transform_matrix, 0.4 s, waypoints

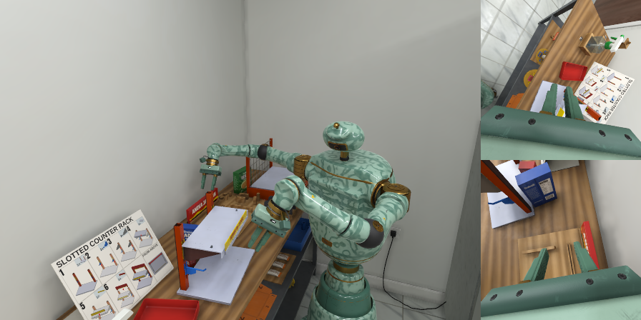R 436 -596 214, 44 29 -85, 56 -83 1, 50. L 667 150 332, 46 -25 -85, 67 -53 51, 15. Base. Camera 1175 854 900, -52 -79 -31, -83 56 -3
right matrix: 0.707 0.557 0.435 0.436 0.479 -0.830 0.286 -0.596 0.521 0.006 -0.854 0.214; gripper: 0.050
left matrix: 0.579 0.674 0.459 0.667 0.812 -0.530 -0.246 0.150 0.077 0.514 -0.854 0.332; gripper: 0.015
base: 0.000 0.000 0.000

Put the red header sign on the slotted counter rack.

right matrix: 0.722 0.532 0.443 0.400 0.457 -0.847 0.272 -0.720 0.520 0.006 -0.854 0.134
left matrix: 0.579 0.675 0.458 0.667 0.812 -0.530 -0.246 0.150 0.077 0.514 -0.854 0.332
